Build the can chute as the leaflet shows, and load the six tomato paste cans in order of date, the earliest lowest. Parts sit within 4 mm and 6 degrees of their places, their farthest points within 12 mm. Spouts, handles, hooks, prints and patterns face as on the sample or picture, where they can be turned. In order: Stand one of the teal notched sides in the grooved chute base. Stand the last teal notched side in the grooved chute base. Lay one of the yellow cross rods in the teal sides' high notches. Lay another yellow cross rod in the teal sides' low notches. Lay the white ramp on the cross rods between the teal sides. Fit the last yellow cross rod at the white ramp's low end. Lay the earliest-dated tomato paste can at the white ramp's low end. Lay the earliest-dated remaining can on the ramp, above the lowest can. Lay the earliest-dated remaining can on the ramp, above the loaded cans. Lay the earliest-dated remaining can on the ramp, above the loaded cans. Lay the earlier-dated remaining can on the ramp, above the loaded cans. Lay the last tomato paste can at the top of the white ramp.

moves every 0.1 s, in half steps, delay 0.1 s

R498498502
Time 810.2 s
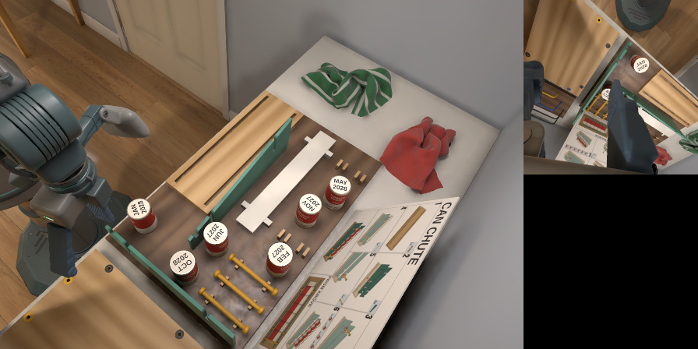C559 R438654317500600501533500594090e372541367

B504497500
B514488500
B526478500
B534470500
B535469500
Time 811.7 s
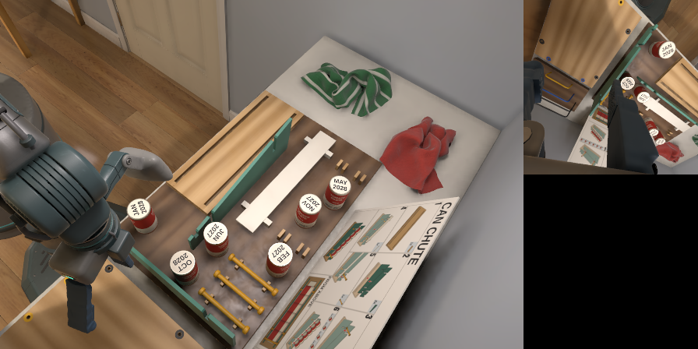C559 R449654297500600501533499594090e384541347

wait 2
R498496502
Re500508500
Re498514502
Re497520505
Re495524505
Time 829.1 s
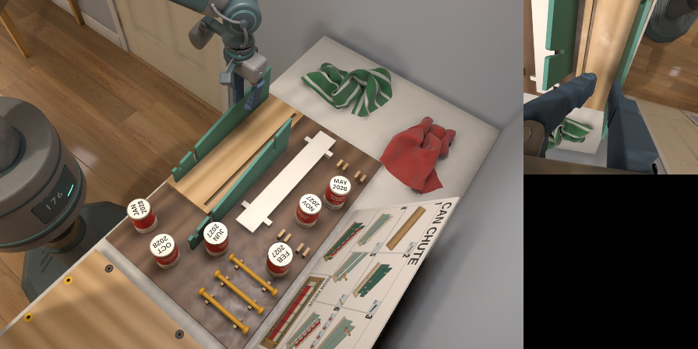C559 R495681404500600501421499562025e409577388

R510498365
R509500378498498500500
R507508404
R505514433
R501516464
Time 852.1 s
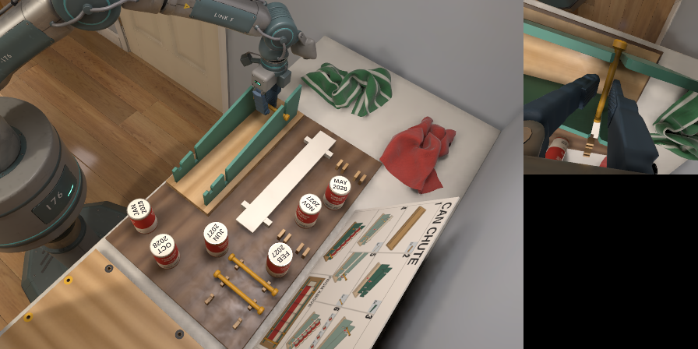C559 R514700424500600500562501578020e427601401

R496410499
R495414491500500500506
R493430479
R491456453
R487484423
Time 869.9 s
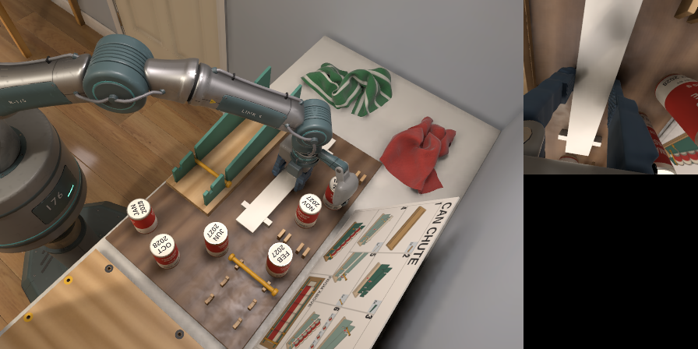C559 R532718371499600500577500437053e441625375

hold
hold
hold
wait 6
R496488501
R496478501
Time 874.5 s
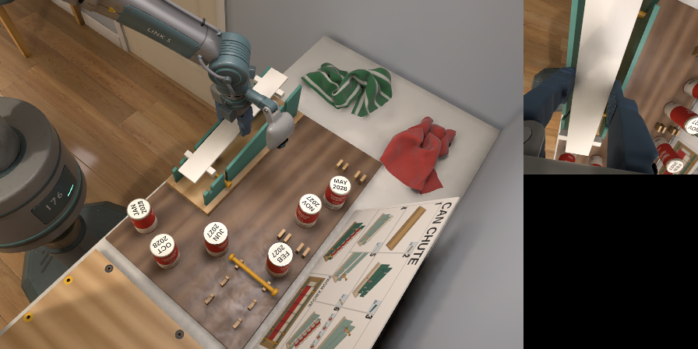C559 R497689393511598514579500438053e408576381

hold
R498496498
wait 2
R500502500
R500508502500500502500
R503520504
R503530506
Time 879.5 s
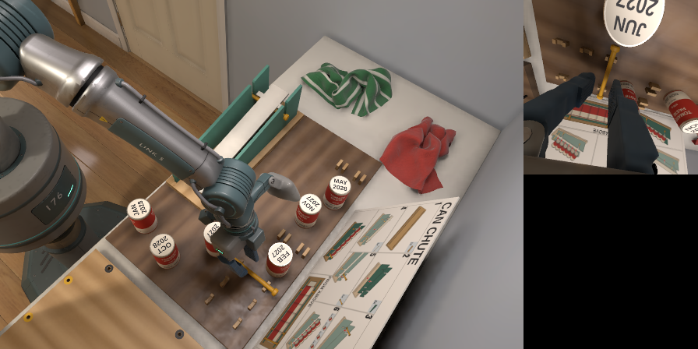C559 R502702316516598488562500579026e415587352

hold
hold
R498498500
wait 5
R498498502
hold
hold
R498496502
hold
hold
hold
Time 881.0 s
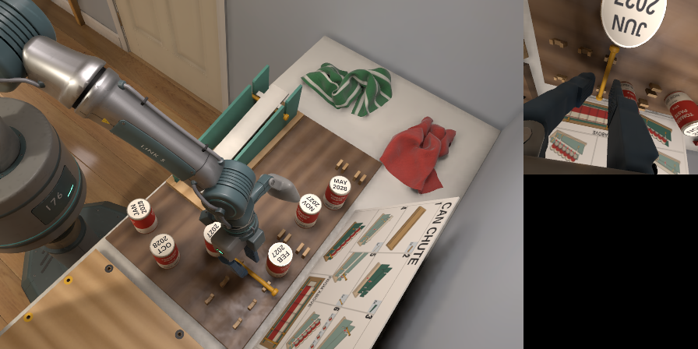C559 R502702316516598487562500579026e415587352

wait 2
R500502500
R500510498
R501526496
R503540495
R505550495
R505548493
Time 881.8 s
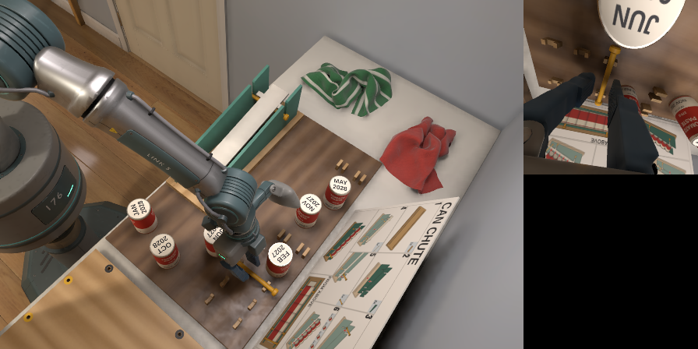C559 R503712315516598488562500579026e419592351

R501538492
R499526492
R497512494
R495504497
R496500499
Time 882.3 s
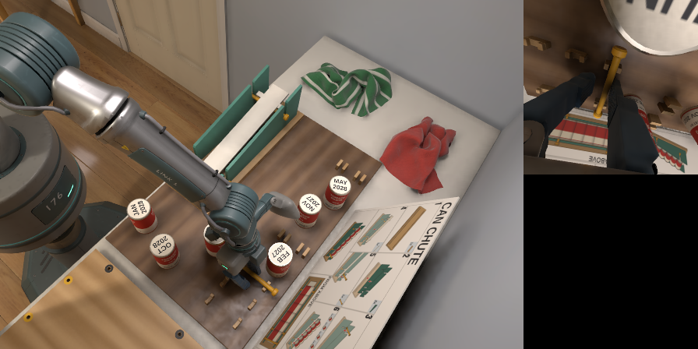C559 R504717313516598487562500578026e421596349

hold
hold
R498496500500500500474
hold
hold
R498498502
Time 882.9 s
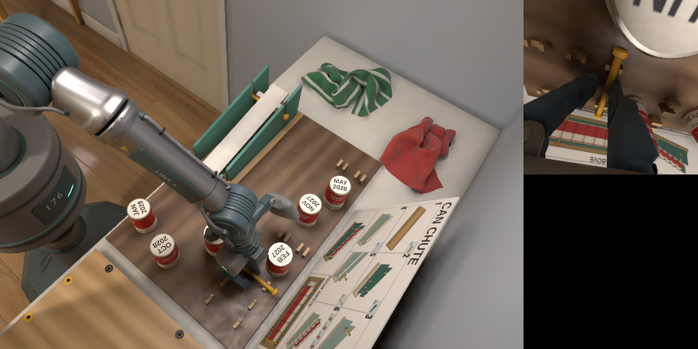C559 R503717313516598488562500578007e421596349

hold
hold
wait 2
R500490502
R500476502
R500444502
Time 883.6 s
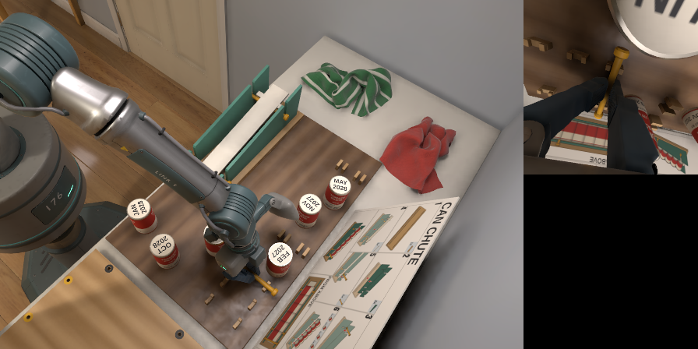C559 R503716313516598488562500579007e421595349

R496416503
R496392503
R495388505
R486404518
R475430536
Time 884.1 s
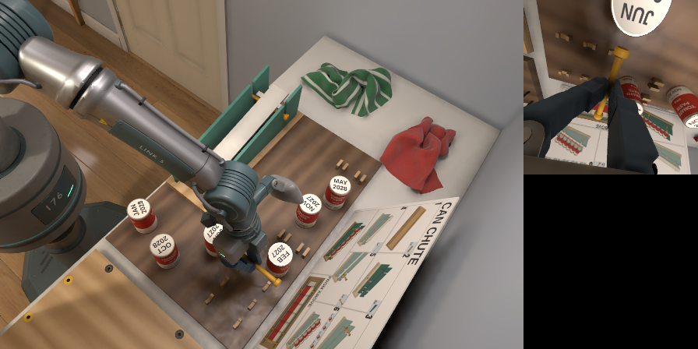C559 R503692315516598488562500579007e412584353

R456462565
R441482587
R428496609
R421498618
R418500624
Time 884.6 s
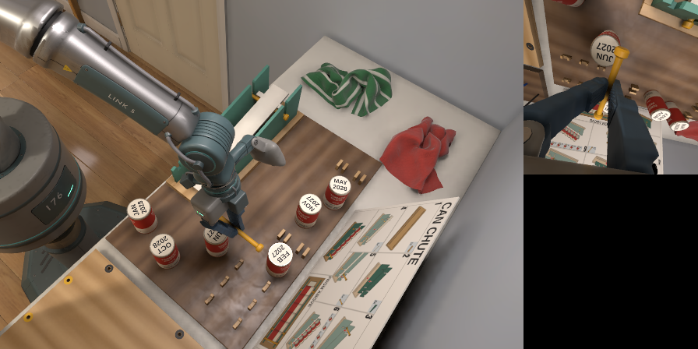C559 R490687334516598487562500579007e399570365

R418500622
R421502616
R430508605
R445522580
R461534556
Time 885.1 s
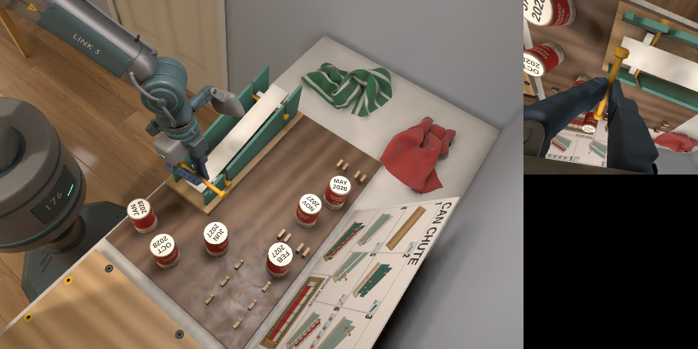C559 R470689364516598486562501578007e387562376

R478540529
R490538514
R497528505500500500500
R498514500
hold
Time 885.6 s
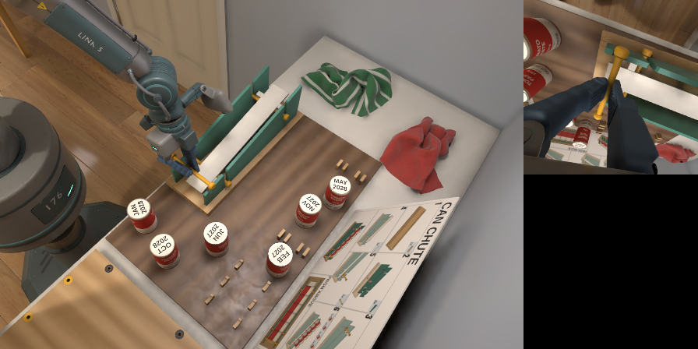C559 R467697368516598487562501578007e391564378

hold
hold
hold
hold
hold
hold
R498498498
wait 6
R498504498
R500512500
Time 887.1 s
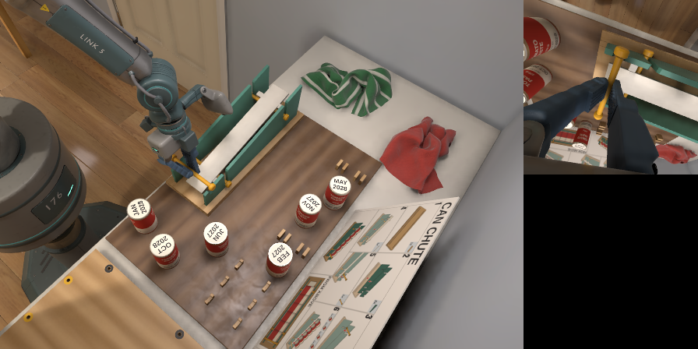C559 R467698368516598487562501578007e391564378

R500522500
R500528500
R498528500
R496522499
R498512500
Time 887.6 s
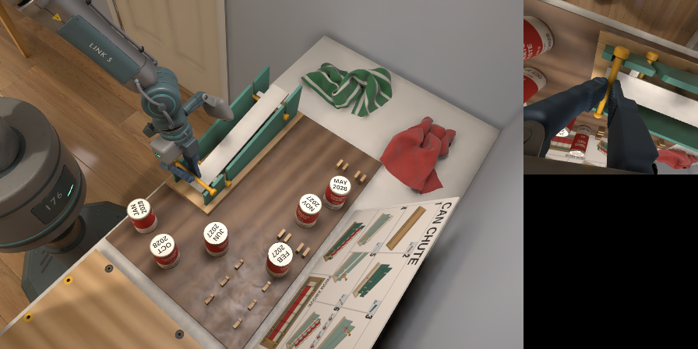C559 R467704368516598487562501579007e396567378

R498506498
R502500498
R503498495
R503498495
hold
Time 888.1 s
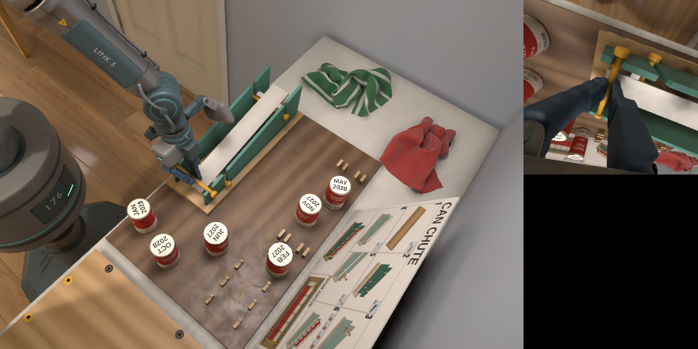C559 R468706367515598487562501578006e397568377

R500498498
hold
R496498501
R494498503
R494500503
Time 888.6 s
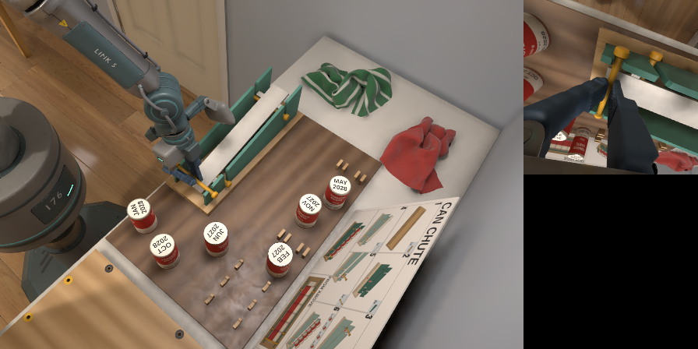C559 R468706367516598487562501578006e397568377

R494502503
R496502501
hold
R496502501500500500500
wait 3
R494500503
hold
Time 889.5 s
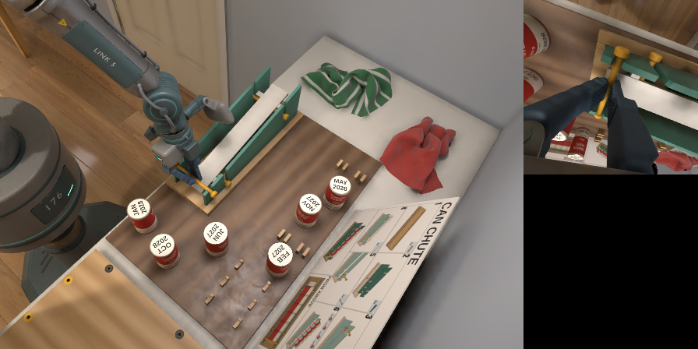C559 R467705368516598487562501579006e397568378

R494502503500500500514
hold
hold
hold
hold
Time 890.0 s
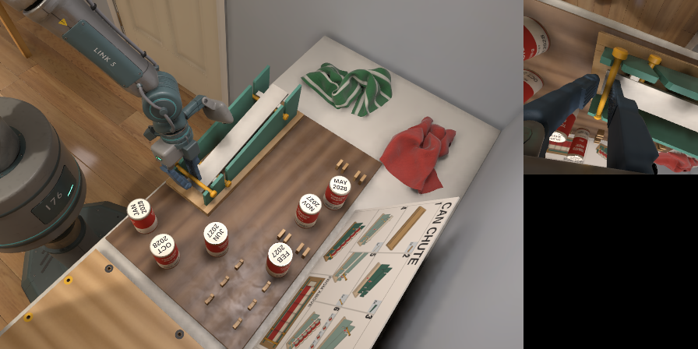C559 R467706368516598487562501579020e397568378

hold
R498496498
R498490500
R500482502
R501462504
R500444500500500500540
R507434493498500498540
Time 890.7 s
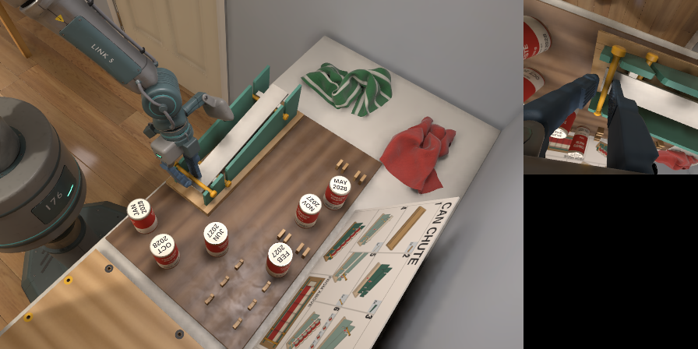C559 R467701369516598487562501579020e393565378

R516440484494502497540
R540460466485504492540
R562480449476506487520
R585496430471506480500
R602502417468508474500
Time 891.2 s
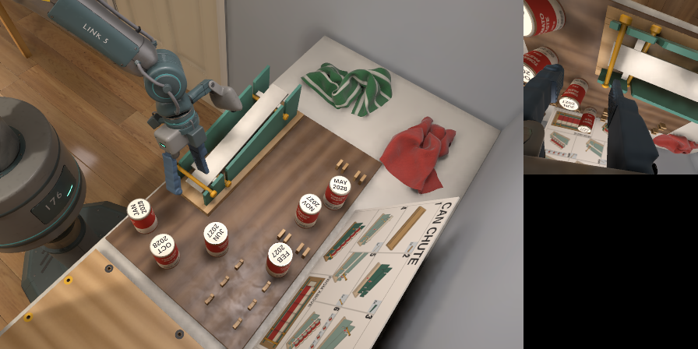C559 R480691359523593472565507576072e394566378

R613504410469506468500
R615504411471506466500
R608506416477504465500
R597506426483502468500
R578510439489500475500
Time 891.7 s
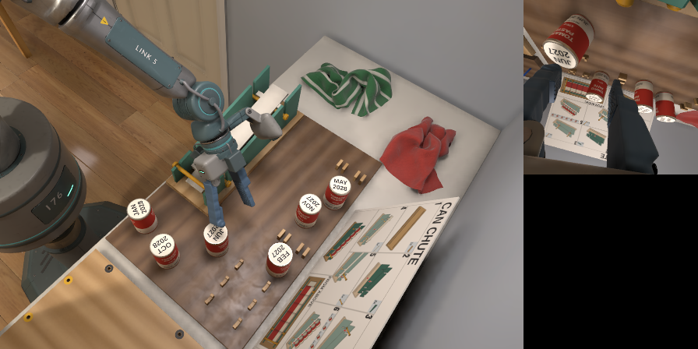C559 R505693339542578453570505571072e410577374

R558512454493498481500
R534512471496498488500
R518510483
R507506491
R503504495500500498500
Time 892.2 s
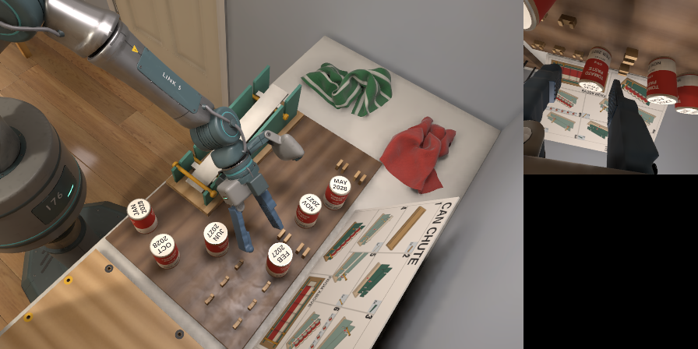C559 R517696331550571451570501572072e416583370

hold
hold
hold
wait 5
R499502496
R503508492
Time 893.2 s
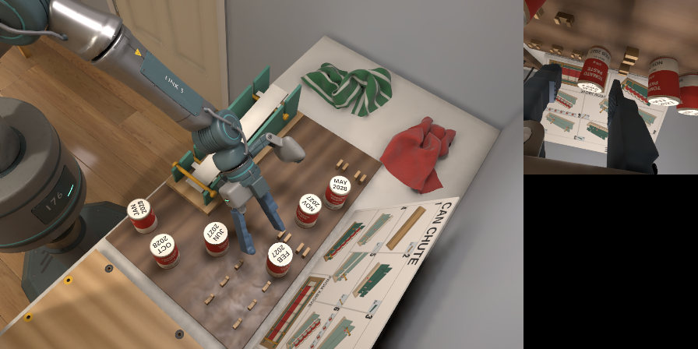C559 R517697330550571451570500572072e416584370

R514522482
R522532473
R528542466498500500500
R526540466
R518532471
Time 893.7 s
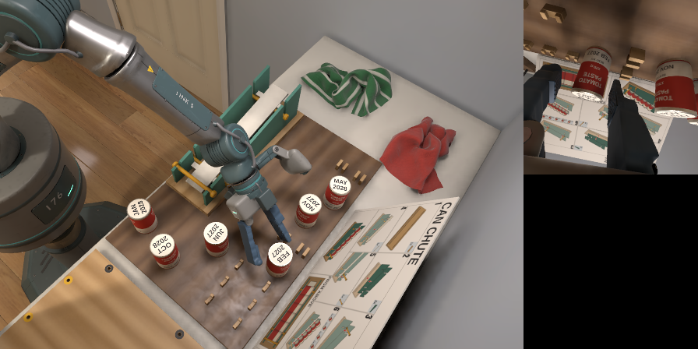C559 R522705325550571450570501572072e423592366

R509522477
R502510484
R497502490
R495498497
hold
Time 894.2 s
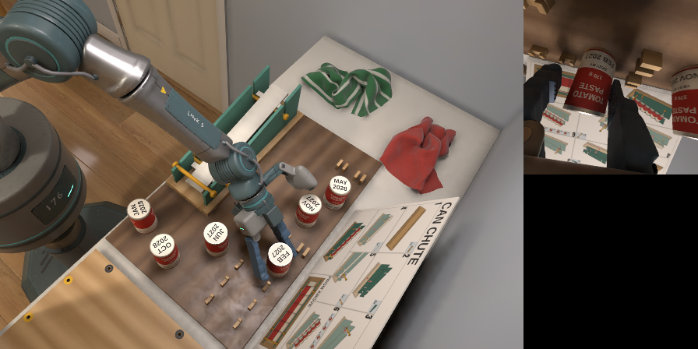C559 R524709320550571450570501572072e425595364

hold
R498498500500500500460
R498498500500500500460
R498498500500500500460
hold
R496498499500500500460
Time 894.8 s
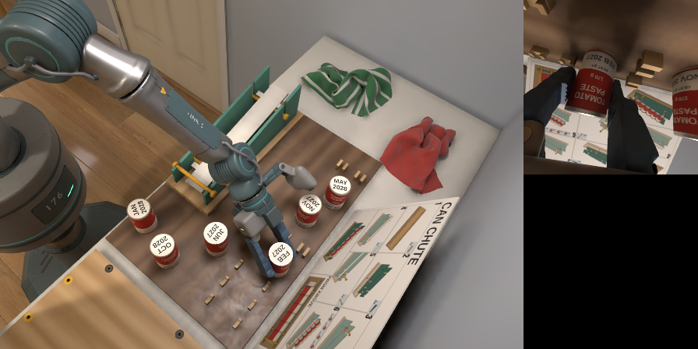C559 R524709320550571450570501572054e425595364

R496498499500500500490
R496498499500500500490
R498498500500500500490
hold
hold
hold
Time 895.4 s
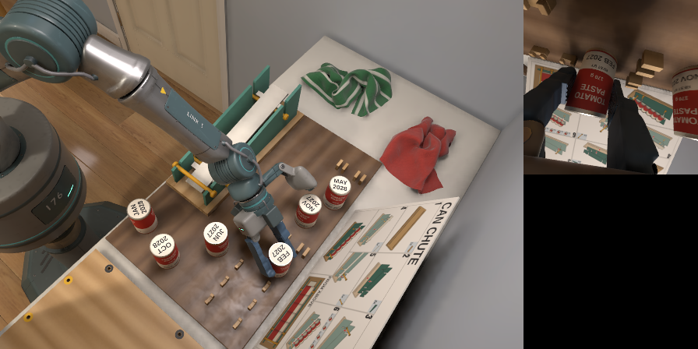C559 R524709320550571450570501572054e425595364

hold
R498490500
R496480501
R496456501
R494438501
R491430505495494505500
R485438510489486510500
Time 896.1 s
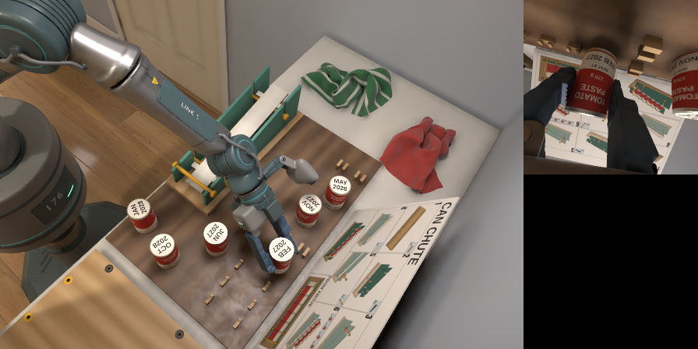C559 R524699321550571450569503573054e421589365

R474456520480474519500
R464474529474462528500
R455486539466450535500
R449488543461444538500
R446490544459440540500
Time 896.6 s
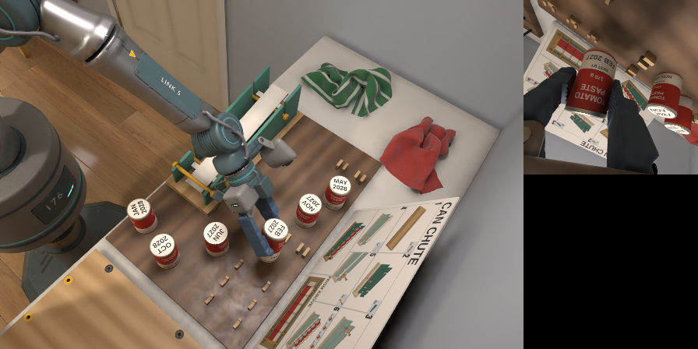C559 R514693329551570451529540587054e413581369

R444490544459440542500
R446490544459440540500
R446488544459440538500
R446490546459438538500
R446488546457438538500
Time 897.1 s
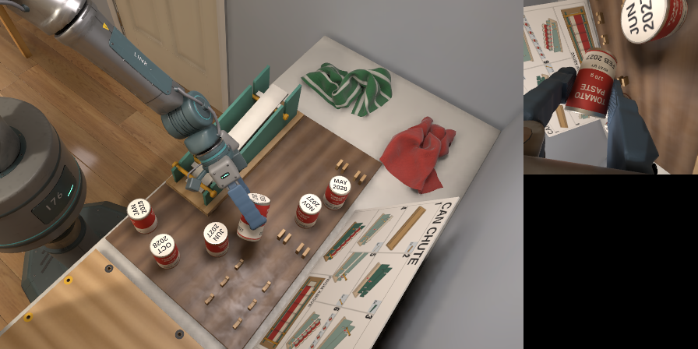C559 R502690340554570453472567568054e404573374

R446490546457438536500
R448488546457438536500
R446490544456438534500
R448488544456438534500
R446488546456436532500
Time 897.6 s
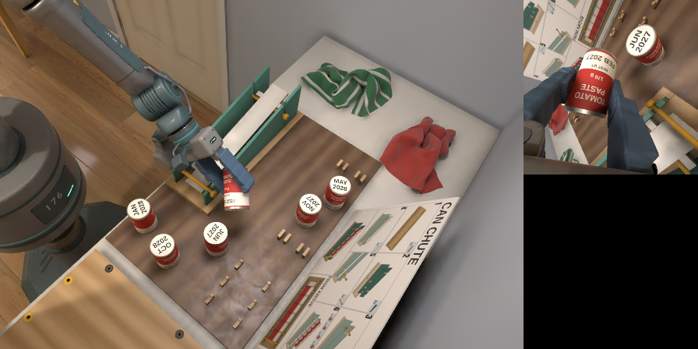C559 R489688351557570457426567511054e394566379

R448488546458436530500
R446490546455436528500
R448490546455436528500
R451492543457440526500
R455494541461444522500
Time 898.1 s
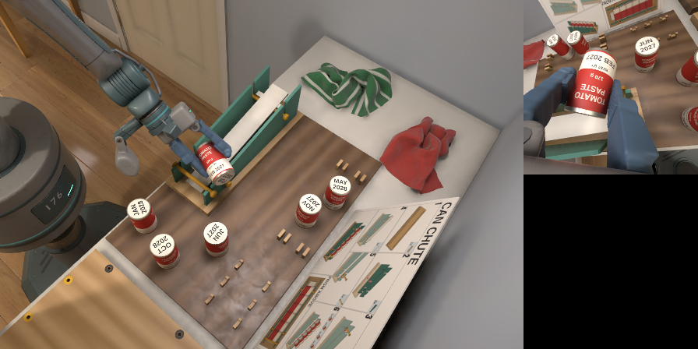C559 R476686363562569464425538445054e384561382

R466504531470456516500
R477512523479468511500
R488520514489484506500
R495520509494492503500
R499514504
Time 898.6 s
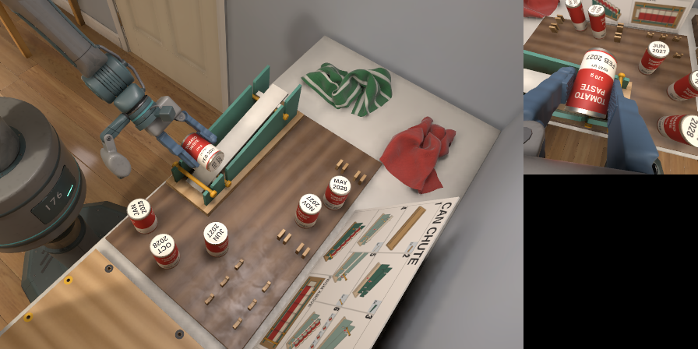C559 R471690369564569467440520423054e384561384

R498506500
hold
hold
R498496500
hold
hold
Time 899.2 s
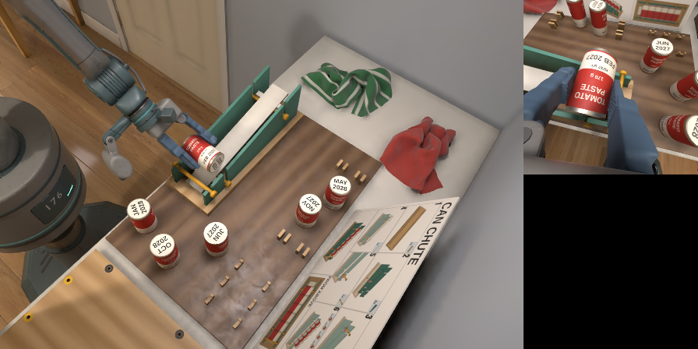C559 R471691369564569467440520423054e385562384

hold
R500502502500502500500
R503510504
R505522505500502500500
R503532506
R503538506
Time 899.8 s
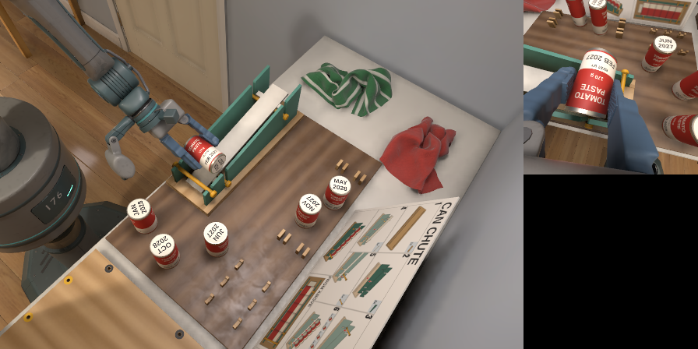C559 R472696370564569466438519424054e391564386

R501538504
R501532504
R501522504
R500512502
R498504500
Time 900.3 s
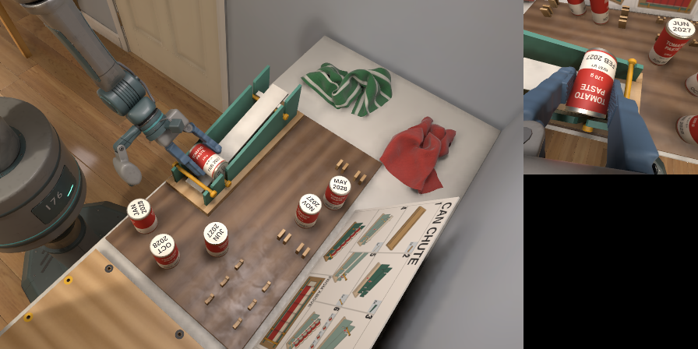C559 R473704371564569466438519424054e399569388

hold
hold
hold
R498498498500500500510
R498498498500500500504
hold
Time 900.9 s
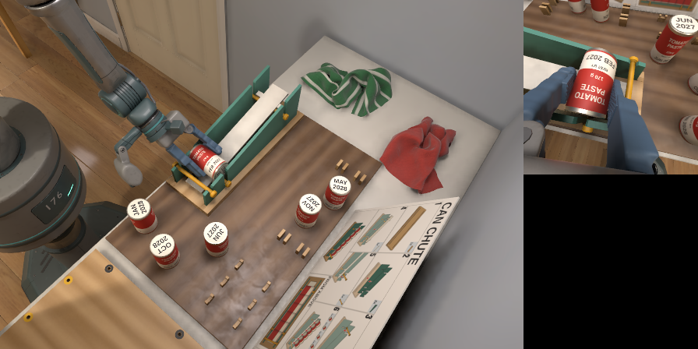C559 R473704371564570466439519424064e399570388

R498496500
hold
hold
R498494498
R495490497
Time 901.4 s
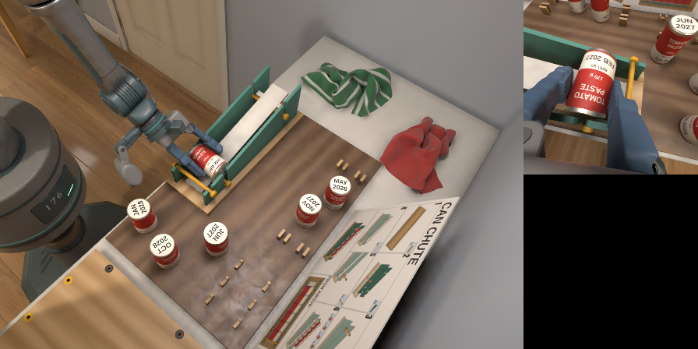C559 R473704371564570466439519424058e399569388

R493472493
R491450491
R488428489
R488420488
R490426483498502500514
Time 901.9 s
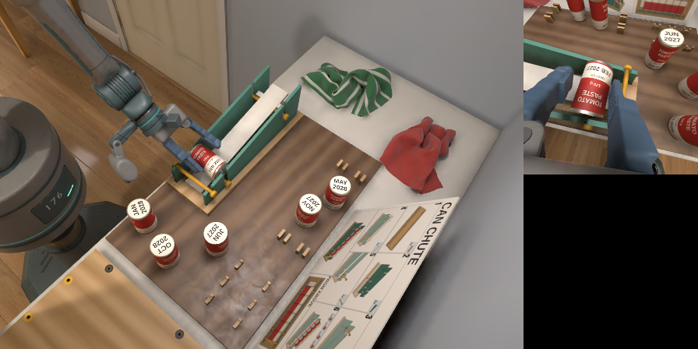C559 R472693370564569467439519423058e386562385

R493444477494506501500
R498466470488512504500
R501484464482516504500
R504496455477522509500
R501500449476526513500
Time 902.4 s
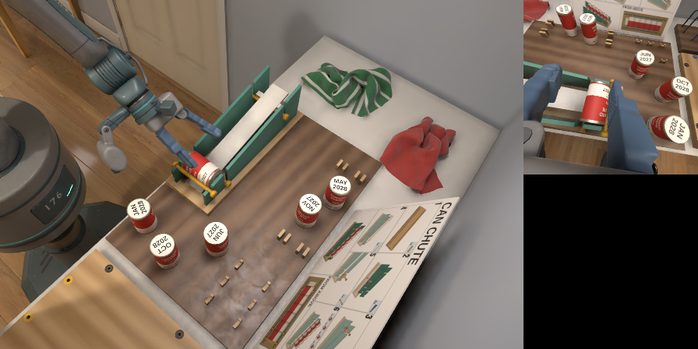C559 R471683362558568455432511428072e382560384

R501500447478530517500
R499498448480532519500
R497500448485536520500
R497500448491538523500
R497502450497540525500
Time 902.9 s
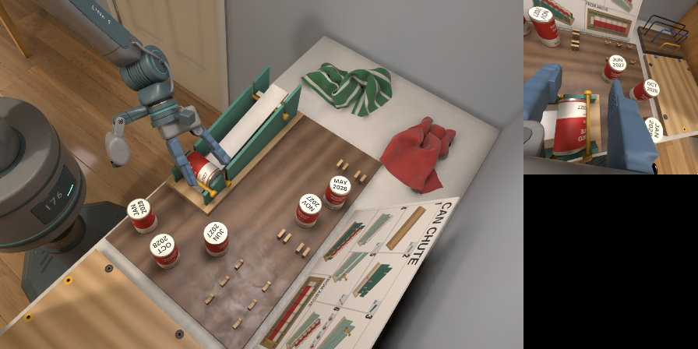C559 R472684349531566431415487449072e395567386

R497502452504540526500
R496504454510542525500
R494502454518542526500
R494504456528542524500
R496504458535540521500
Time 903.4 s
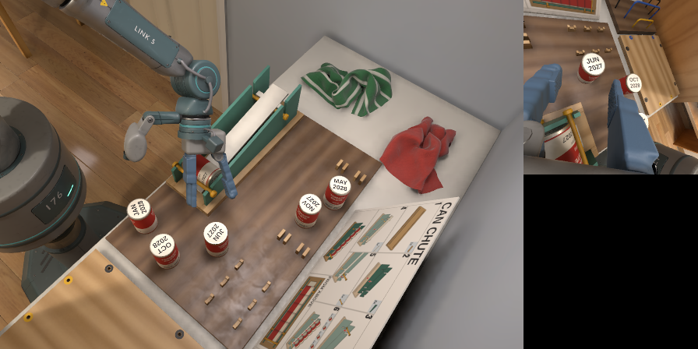C559 R471685337485575436407467482072e407575378

R498504460541538519500
R499504462549534515500
R501504464556530510500
R501504464561528506500
R503502465565524501500
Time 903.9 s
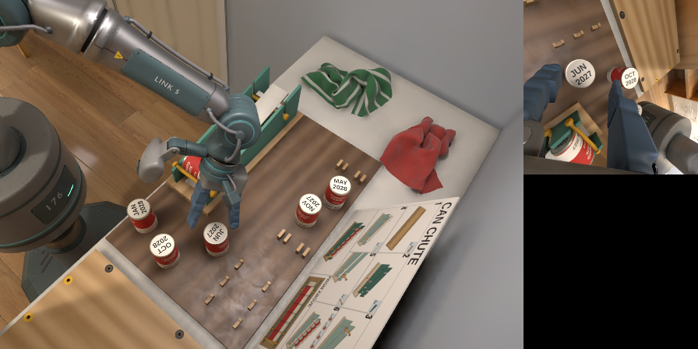C559 R472687328462589476409460493072e415584360

R506502467568520495500
R508502469571516488500
R508500469572514482500
R508500469569510476500
R508502473567508471500
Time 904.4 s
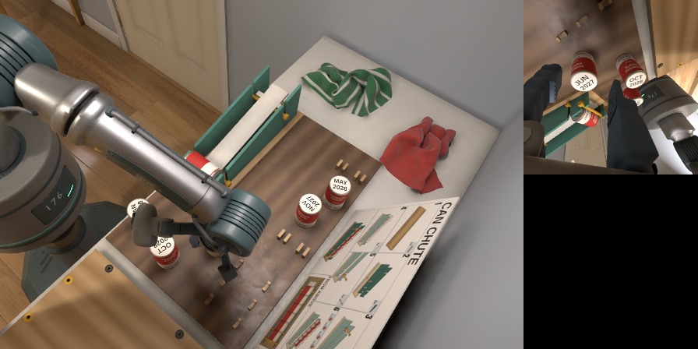C559 R475688320470588537405473485072e416596336

R507512481557506472500
R505524493541504476500
R503532506524502485500
R500536514513502492500
R498530512
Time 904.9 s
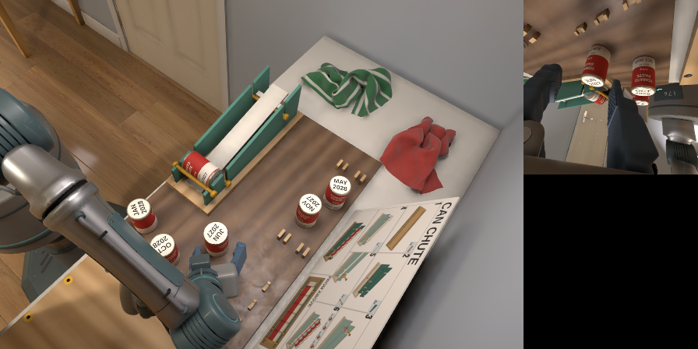C559 R476694317487571569401499483072e415607324

R497520508
R499506506498500498500
hold
hold
R498498502
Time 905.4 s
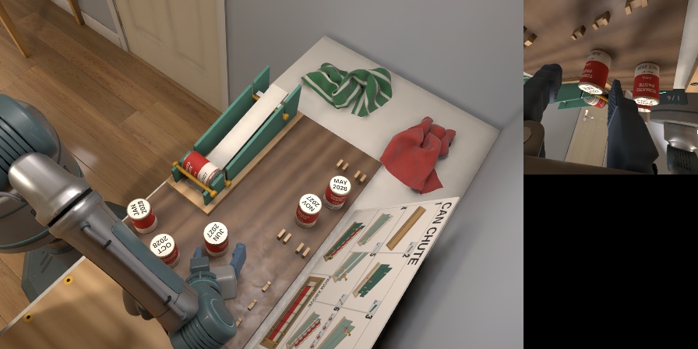C559 R476697318488571569401500483072e415607324

hold
hold
hold
hold
R499498506
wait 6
R497502506
R496508513
